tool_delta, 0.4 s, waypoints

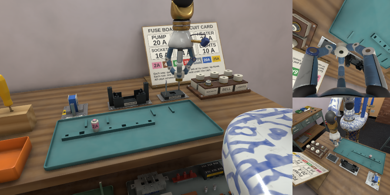R 115 225 692, -1 100 -1, -94 -1 -33, 31, tips 0 -23 146, 21 12 146, -20 12 146. Base. Camera 371, -2 43 90, 100 4 0

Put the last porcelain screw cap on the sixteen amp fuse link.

R475398501500500470485t500519491i477488487m521484487 B500500500
